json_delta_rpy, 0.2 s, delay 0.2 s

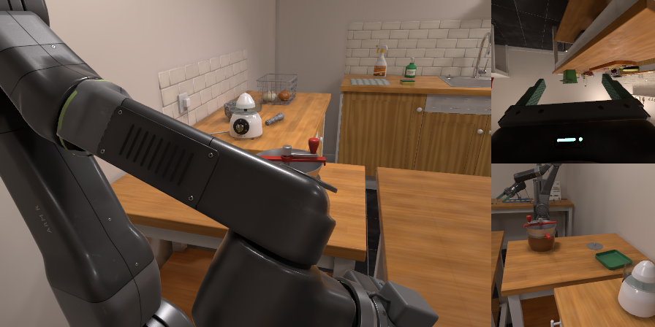R 97 -347 1098, 40 -77 -50, 88 48 -3, 110. Base. Camera -181 -243 1398, 86 32 -38, 34 -94 -2

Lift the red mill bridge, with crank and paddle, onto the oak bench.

{"arm": {"position": {"x": 11.2, "y": 2.8, "z": 0.9}, "rotation": {"roll": -0.8, "pitch": 1.2, "yaw": 3.0}, "grip": 0.64}}
